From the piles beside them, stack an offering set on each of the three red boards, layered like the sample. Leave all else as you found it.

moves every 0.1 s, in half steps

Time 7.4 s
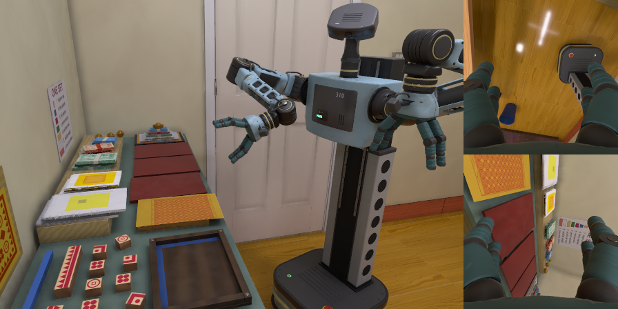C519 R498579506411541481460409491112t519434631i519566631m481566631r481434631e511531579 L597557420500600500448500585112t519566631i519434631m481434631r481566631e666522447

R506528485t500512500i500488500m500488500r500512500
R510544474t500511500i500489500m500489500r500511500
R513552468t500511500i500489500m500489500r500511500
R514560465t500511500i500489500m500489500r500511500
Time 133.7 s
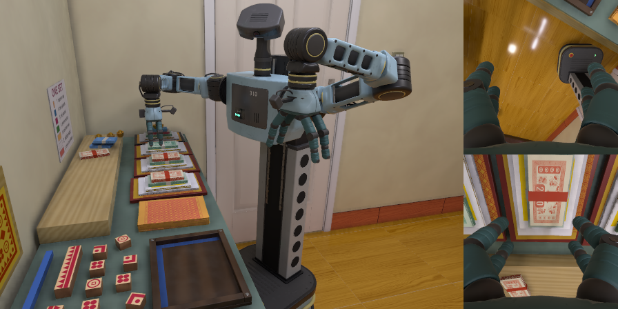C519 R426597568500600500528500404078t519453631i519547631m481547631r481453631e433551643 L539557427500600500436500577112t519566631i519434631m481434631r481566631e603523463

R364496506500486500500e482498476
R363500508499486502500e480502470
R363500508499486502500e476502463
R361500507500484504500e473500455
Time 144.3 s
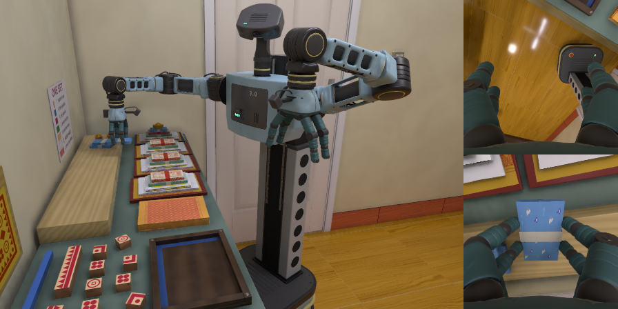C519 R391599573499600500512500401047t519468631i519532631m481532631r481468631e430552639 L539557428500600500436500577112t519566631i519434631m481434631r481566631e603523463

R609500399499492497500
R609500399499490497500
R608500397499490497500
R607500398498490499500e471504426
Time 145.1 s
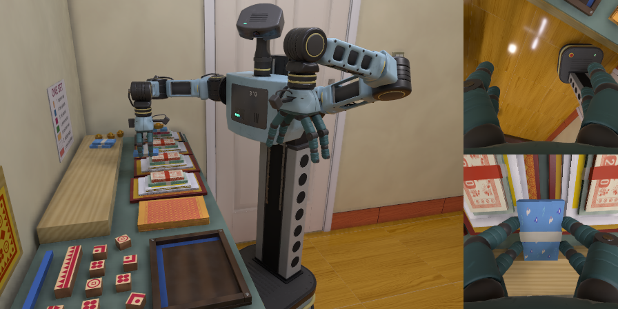C519 R426600539499600500521500402047t519468631i519532631m481532631r481468631e422554617 L539557427500600500436500577112t519566631i519434631m481434631r481566631e603523463

R606506400498492499500
R602518405499492497500
R595530413e505512395
R574542433498496499500
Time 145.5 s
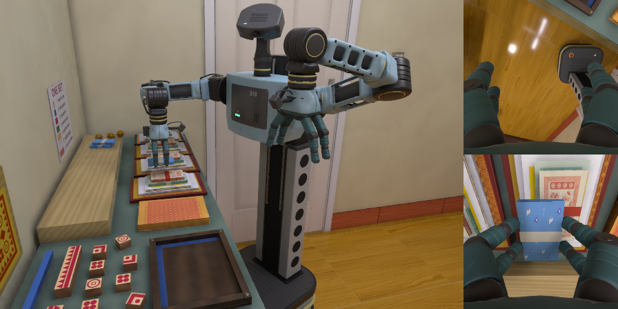C519 R442603523500600501525501403047t519468631i519532631m481532631r481468631e421556598 L539557427500600500436500577112t519566631i519434631m481434631r481566631e603523464

R551548454
R527542476
R512530492
R504516500
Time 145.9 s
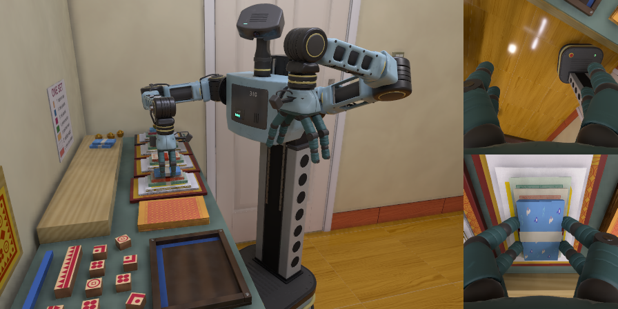C519 R447610519499600500525500403047t519468631i519532631m481532631r481468631e422558591 L539557427500600500436500577112t519566631i519434631m481434631r481566631e603523464

hold
hold
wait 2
R499500504t500503499i500495499m500495499r500506499
Rt500501500i500498500m500498500r500502500
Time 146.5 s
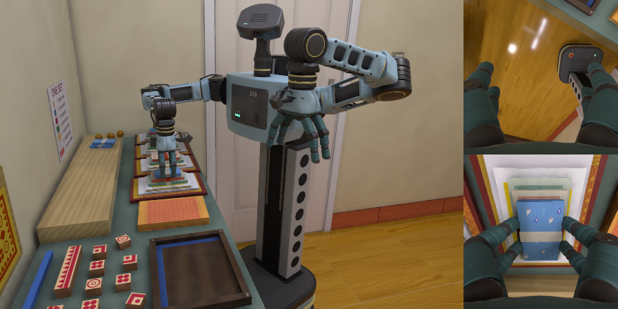C519 R447610518500600500525500403048t519468631i519532631m481532631r481468631e422559591 L539557427500600500436500577112t519566631i519434631m481434631r481566631e603523464

R501502503t500499500i500501500m500501500r500499500
R501494503t500497500i500503500m500503500r500497500
R498462506t500495500i500505500m500505500r500495500
R490428513t500492500i500508500m500508500r500491500
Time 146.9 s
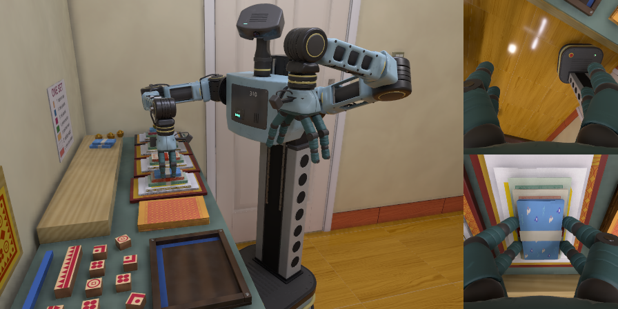C519 R447609519500600500525500403053t519465631i519535631m481535631r481465631e422559591 L539557427500600500436500577112t519566631i519434631m481434631r481566631e603523464

R464418537i500506500r500493500
R437432565500502500500m500504500r500496500
R413460588501504498500t500499500
R402482599501506498500e498488607
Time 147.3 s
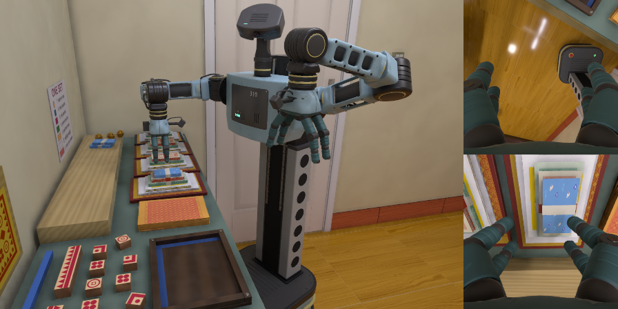C519 R440598525500600499525499403065t519459631i519540631m481541631r481459631e421554601 L539557427500600500436500577112t519566631i519434631m481434631r481566631e603523464

R398494604502508501500e506488610
R398498606502508501500
R398500606502508501500
R396500605502508501500
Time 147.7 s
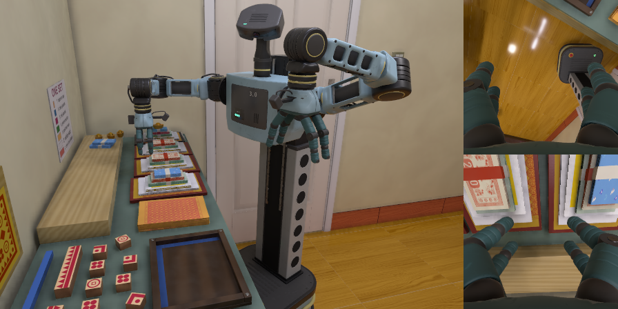C519 R424597541500600499521499402065t519459631i519541631m481541631r481459631e422553619 L539557427500600500436500577112t519566631i519434631m481434631r481566631e603523464

R396502605502508501500
R396500605502508501500
R398500604501508503500
R398500604501508503500
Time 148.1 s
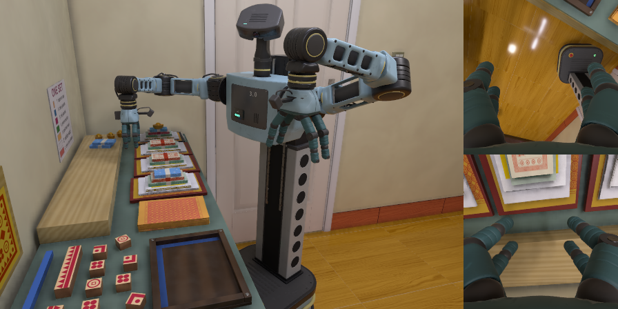C519 R404597560501600499516499401065t519459631i519541631m481541631r481459631e427553633 L539557428500600500436500577112t519566631i519434631m481434631r481566631e603523464

R398500604501508503500
R396502605502508501500
R397500603502508501500
R397502603502508501500
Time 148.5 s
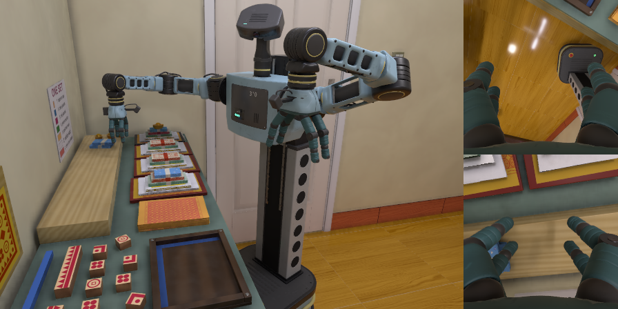C519 R387597577501600500512499401065t519459631i519541631m481541631r481459631e430552639 L539557428500600500436500577112t519566631i519434631m481434631r481566631e603523464

R398504604501508503500e503494508
R399508602501508503500e498494499
R405514598
R413518588501504503500
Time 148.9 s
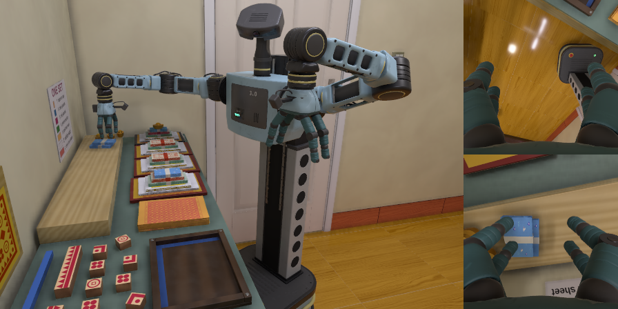C519 R370598593501600499508499400065t519459631i519541631m481541631r481459631e430552639 L539557428500600500436500577112t519566631i519434631m481434631r481566631e603523463

R441516562
hold
hold
hold
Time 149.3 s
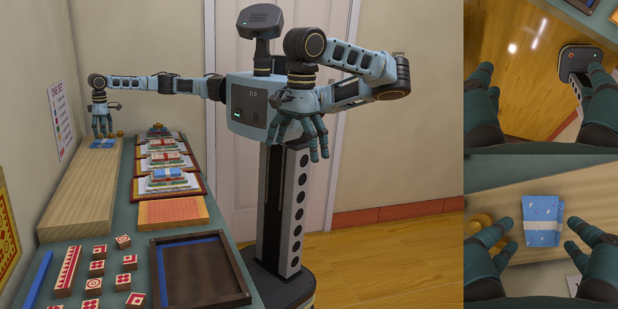C519 R362600601500600500507500400065t519459631i519541631m481541631r481459631e429552638 L539557428500600500436500577112t519566631i519434631m481434631r481566631e603523463

hold
hold
R502520501500502500500
R504540501
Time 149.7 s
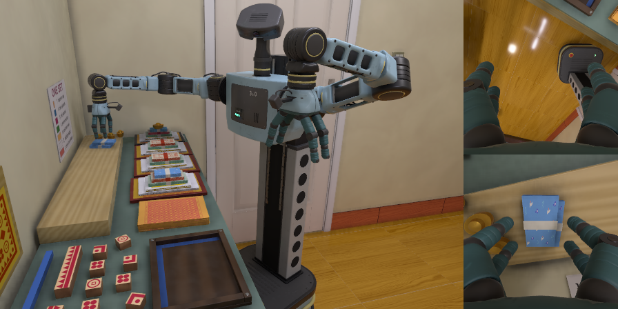C519 R362601601500600500507500400065t519459631i519541631m481541631r481459631e429552638 L539557428500600500436500577112t519566631i519434631m481434631r481566631e603523463

R503550503
R501544503
R502526501
R502512501
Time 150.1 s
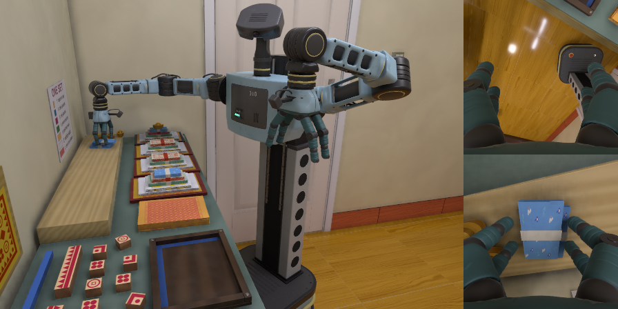C519 R362608601500600500506500400065t519459631i519541631m481541631r481459631e430554638 L539557428500600500436500577112t519566631i519434631m481434631r481566631e603523463

hold
hold
hold
Rt500512500i500489500m500489500r500512500
R500498500t500503500i500495500m500496500r500504500
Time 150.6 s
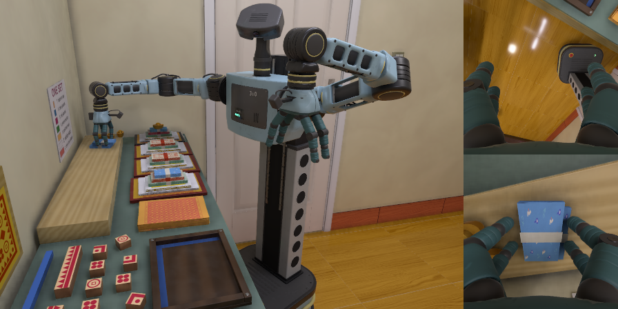C519 R362609601500600500506500400061t519461631i519539631m481539631r481461631e430554638 L539557428500600500436500577112t519566631i519434631m481434631r481566631e603523463

Rt500506500i500490500m500491499r500509499
Rt500505500i500495500m500495500r500505500
Rt500505500i500495500m500495500r500505500
R502494501t500501500i500498500m500498500r500502500
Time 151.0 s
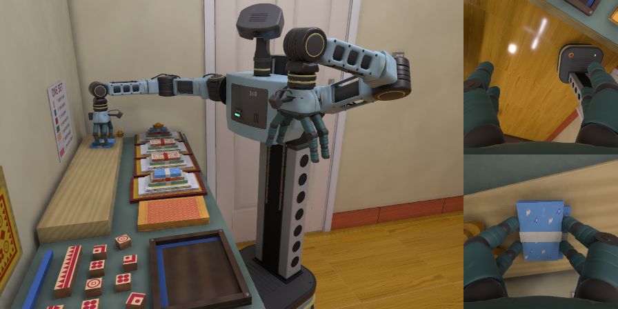C519 R362609601500600500506500400049t519468631i519533631m481533631r481467631e430554638 L539557428500600500436500577112t519566631i519434631m481434631r481566631e603523463

R503470499t500503500i500492499m500493499r500507499
R510444496t500505499i500490498m500490498r500509498
R543440483500498500500
R580454467500496500500
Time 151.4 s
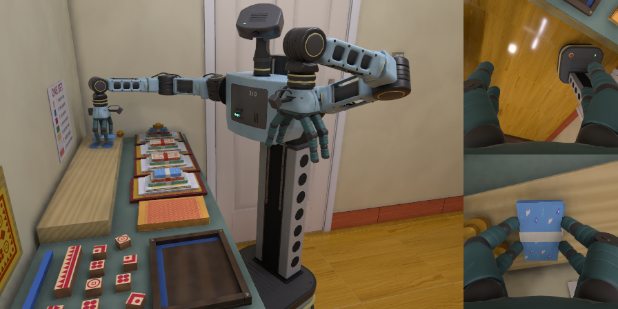C519 R364602600500600500506500400047t519468631i519531631m481532631r481468631e430553639 L538557428500600500436500577112t519566631i519434631m481434631r481566631e603523463

R609474453500492500500i500492499m500492499
R625488446500490500500
R630496444501490498500
R631500442499490497500
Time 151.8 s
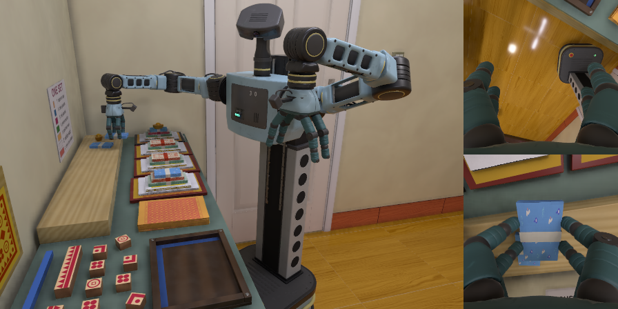C519 R382599592498600500511500401047t519468631i519531631m481532631r481468631e436551647 L539557428500600500436500577112t519566631i519434631m481434631r481566631e603523463

R631500442499488497500
R631500442499488497500
R633502443499488497500
R633502443499488497500
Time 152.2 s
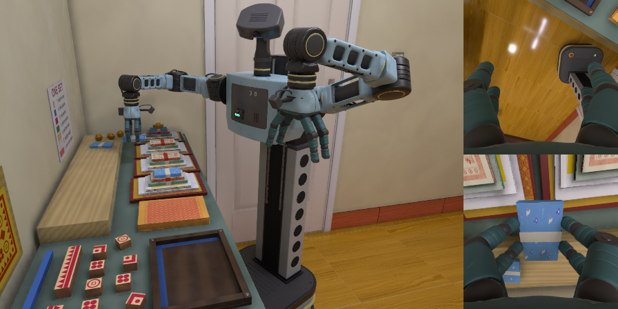C519 R401599583498600500517500401047t519468631i519532631m481532631r481468631e438551650 L539557428500600500436500577112t519566631i519434631m481434631r481566631e603523463

R631504442499488497500
R630510444499490497500
R623522446500490496500
R612534452e474508468
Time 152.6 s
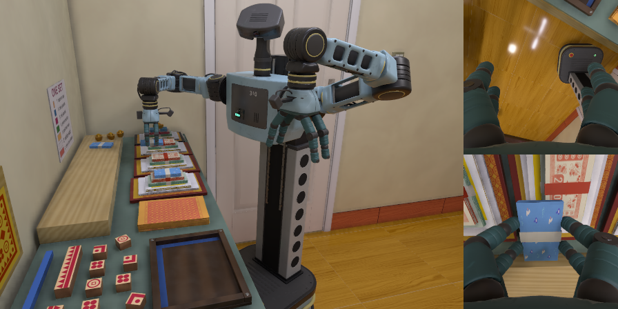C519 R424601573498600500523500403047t519468631i519532631m481532631r481468631e437551648 L539557428500600500436500577112t519566631i519434631m481434631r481566631e603523463

R588544464499494497500e476508473
R562548475
R536542486
R517530496
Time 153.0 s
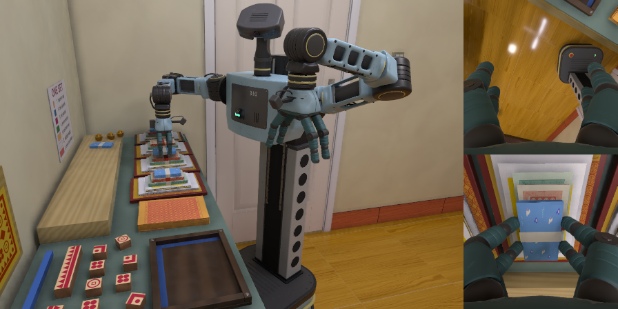C519 R436608568499600500525500403047t519468631i519532631m481532631r481468631e434553644 L539557427500600500436500577112t519566631i519434631m481434631r481566631e603523463

hold
hold
R502502501
hold
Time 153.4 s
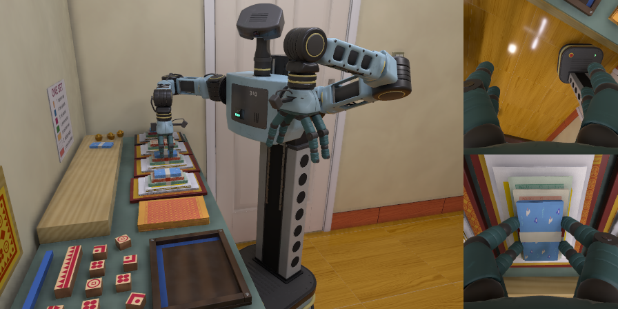C519 R437610567500600500526500403047t519468631i519532631m481532631r481468631e434553644 L539557428500600500436500577112t519566631i519434631m481434631r481566631e603523463

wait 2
Rt500502500i500496500m500496500r500504500
R501502503t500501500i500501500m500501500r500501500
Rt500498500i500502500m500502500r500498500
R499496502t500496500i500504500m500504500r500496500
R497462503t500491500i500509500m500508500r500491500
R486428507t500493500i500508500
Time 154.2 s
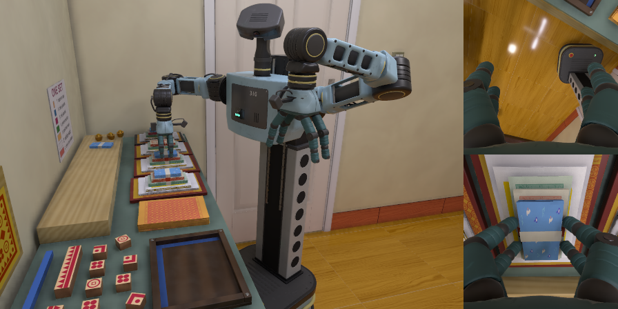C519 R436609567500600500526500403057t519463631i519536631m481536631r481464631e434553644 L539557427500600500436500577112t519566631i519434631m481434631r481566631e603523463

R455418521500502500500i500505500r500495500
R419432535500504500500
R389460546500508500500
R373482553500510500500
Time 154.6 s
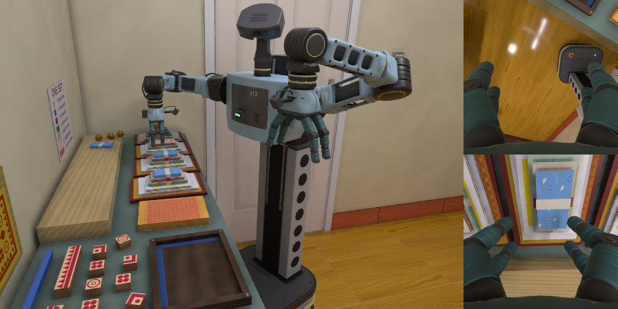C519 R426597572500600499524499403065t519459631i519541631m481541631r481459631e436551647 L539557427500600500436500577112t519566631i519434631m481434631r481566631e603523463

R366494556500510500500
R366498556502510501500
R366500556501512503500
R366500556501512503500
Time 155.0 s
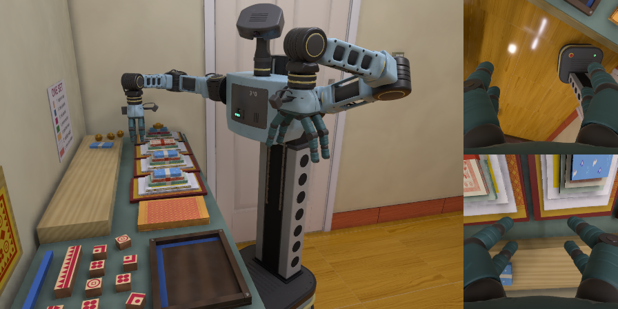C519 R403597580501600499518499402065t519459631i519541631m481541631r481459631e437551649 L539557428500600500436500577112t519566631i519434631m481434631r481566631e603523463

R365500558501512503500
R366502556501512503500
R366506556501512503500
R368508555501510503500e465502452
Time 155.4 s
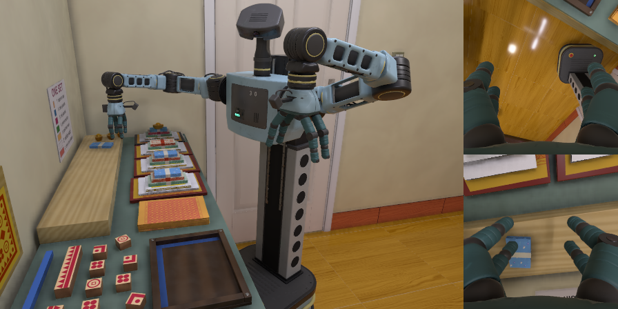C519 R384597588501600499512499401065t519459631i519541631m481541631r481459631e433552644 L539557428500600500436500577112t519566631i519434631m481434631r481566631e603523463

R373514553501510503500e463502442
R386518547e466500439
R422516534
hold
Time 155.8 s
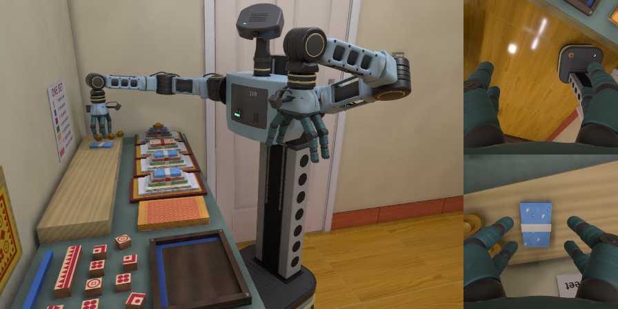C519 R362600597502600499507499400065t519459631i519541631m481541631r481459631e428552634 L539557428500600500436500577112t519566631i519434631m481434631r481566631e603523463

hold
hold
hold
hold
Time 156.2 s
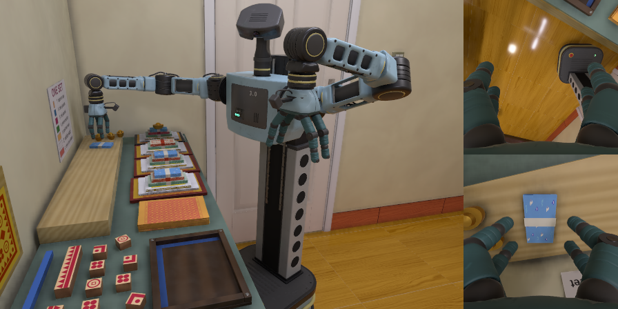C519 R360600598500600500507500400065t519459631i519541631m481541631r481459631e427552634 L539557428500600500436500577112t519566631i519434631m481434631r481566631e603523463

hold
R501520503
R503538503500502500500
R503550503
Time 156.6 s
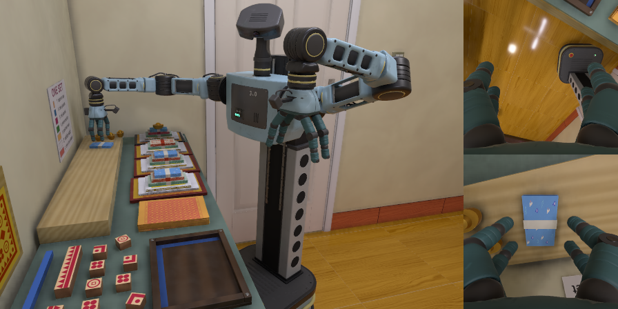C519 R360604598500600500507500400065t519459631i519541631m481541631r481459631e427553634 L539557428500600500436500577112t519566631i519434631m481434631r481566631e603523463

R501550503
R502544501
R502534501
R504522501
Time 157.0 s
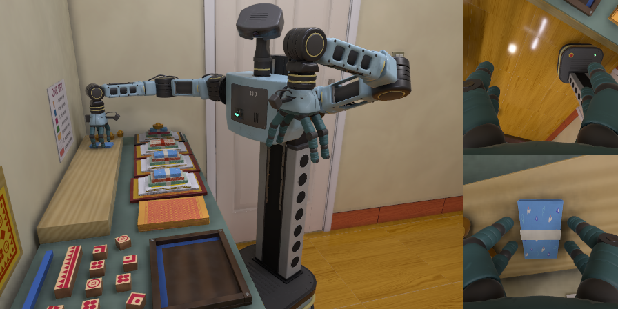C519 R360611598500600500506500400065t519459631i519541631m481541631r481459631e428555634 L539557428500600500436500577112t519566631i519434631m481434631r481566631e603523463

hold
R502502501
hold
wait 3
Rt500512500i500488500m500488500r500512500
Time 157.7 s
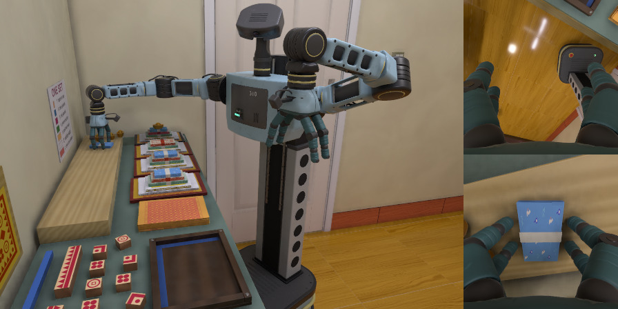C519 R360612598500600500506500400065t519459631i519541631m481541631r481459631e428555634 L539557428500600500436500577112t519566631i519434631m481434631r481566631e603523463

R499498502
Rt500501500i500498500m500498500r500502500
Rt500504500i500493499m500494499r500507499
Rt500505499i500492498m500492498r500508498
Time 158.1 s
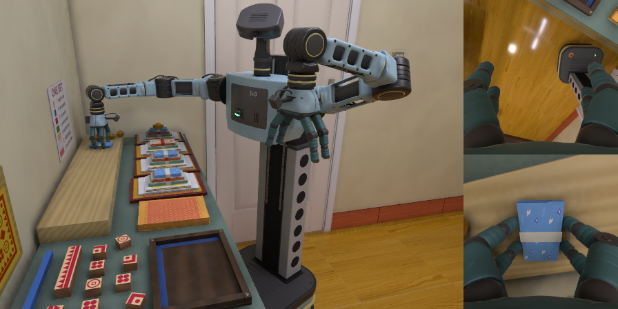C519 R360612598500600500506500400051t519466631i519534631m481534631r481467631e427555634 L539557428500600500436500577112t519566631i519434631m481434631r481566631e603523463

R504494501t500507499i500491498m500491498r500509498
R512470503i500491499m500492499r500509499
R527444507499498502500
R562440516499496502500m500492499r500508499
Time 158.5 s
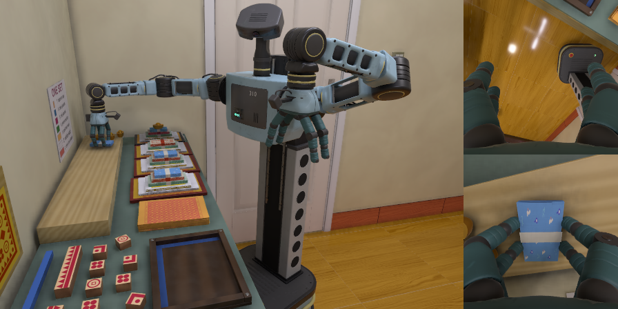C519 R361608598500600500506500400047t519468631i519532631m481532631r481468631e428554636 L538557428500600500436500577112t519566631i519434631m481434631r481566631e603523463

R599454527500492500500
R629474534500490500500
R642490537501488498500
R649496538501486498500
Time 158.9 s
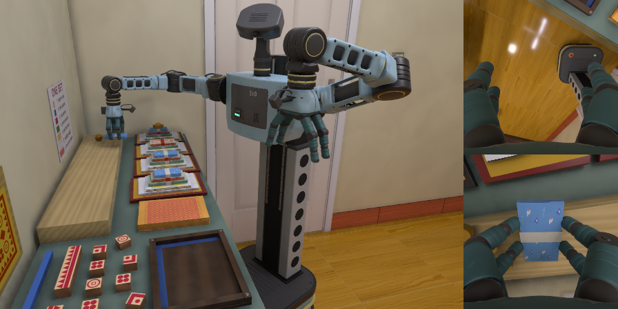C519 R379602603498600500511500401047t519468631i519532631m481532631r481468631e439551651 L539557428500600500436500577112t519566631i519434631m481434631r481566631e603523463

R649500538499484497500e597478582
R649502538500484496500e604480574
R647504537500484496500e610482565
R645510536500486496500e613486556
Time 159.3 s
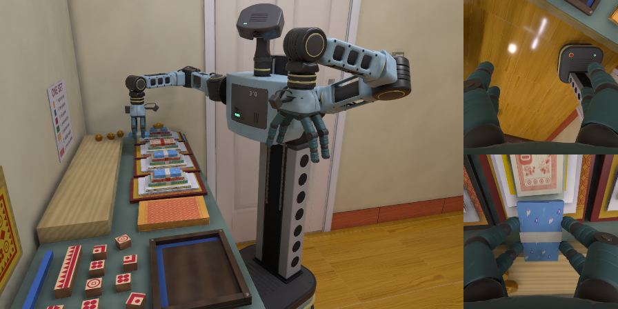C519 R403603609498600500520500402047t519468631i519532631m481532631r481468631e456547664 L539557428500600500436500577112t519566631i519434631m481434631r481566631e603523463

R635518534499488497500e615484546
R610528527
R579536518
R545534511
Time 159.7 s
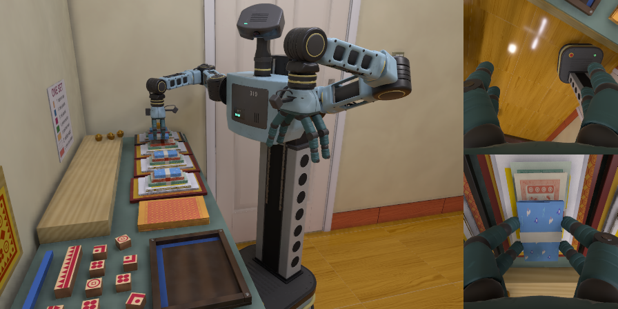C519 R422606614498600500525500403047t519468631i519532631m481532631r481468631e473544671 L539557428500600500436500577112t519566631i519434631m481434631r481566631e603523463

R521528506
R506516502501498498500
R502508501
hold
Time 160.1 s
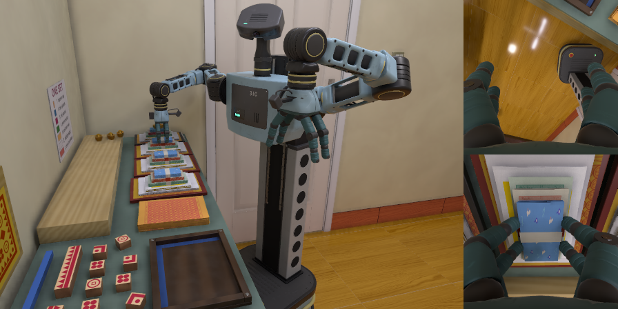C519 R424610615500600500526500403047t519468631i519532631m481532631r481468631e474544671 L539557428500600500436500577112t519566631i519434631m481434631r481566631e603523463

hold
Rt500504499i500494499m500494499r500506499
R501502503t500501500i500498500m500498500r500502500
Rt500499500i500501500m500501500r500499500
R502496501t500497500i500503500m500503500r500497500
R500466500t500495500i500505500m500505500r500495500
R497430503500502500500t500493500i500507500m500506500r500493500
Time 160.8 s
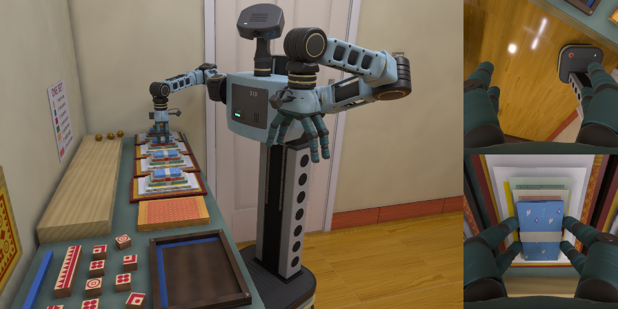C519 R424609614500600500526500403053t519465631i519535631m481535631r481466631e475544671 L539557428500600500436500577112t519566631i519434631m481434631r481566631e603523463

R481402505500512500500t500496500i500505500m500504500r500495500e492508499
R460396510500524500500i500502500e471508493
R428418514501546498500e445510487
R402450519503566497500
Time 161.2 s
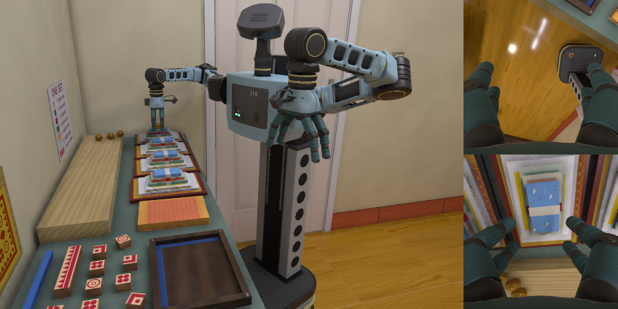C519 R418594616500600500514500401062t519461631i519539631m481539631r481461631e471545670 L539557428500600500436500577112t519566631i519434631m481434631r481566631e603523463

R390476523503584497500
R390492523503592497500
R394498522504596500500
R399500522504598500500
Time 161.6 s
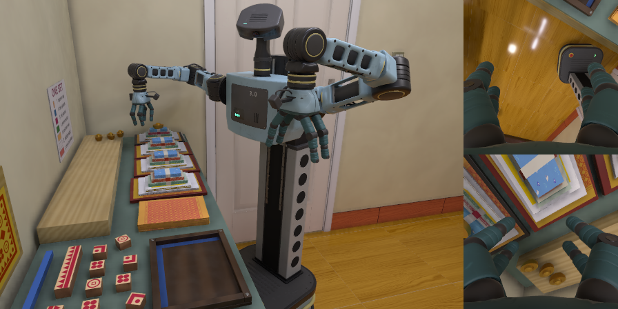C519 R400591619503600501466502406062t519461631i519539631m481539631r481461631e458545665 L539557428500600500436500577112t519566631i519434631m481434631r481566631e603523463

R401500521504598500500
R399502520504598500500
R394504522504598500500
R387508524506596500500
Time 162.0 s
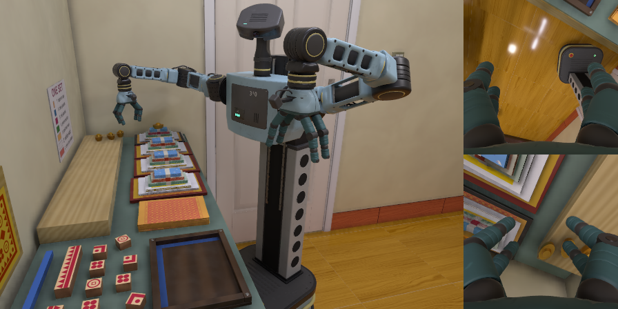C519 R383591623505600501422505438062t519461631i519539631m481539631r481461631e447547658 L539557428500600500436500577112t519566631i519434631m481434631r481566631e603523463

R387516524504586500500
R397520521504572500500
R429516515504546501500
R463508507504524501500
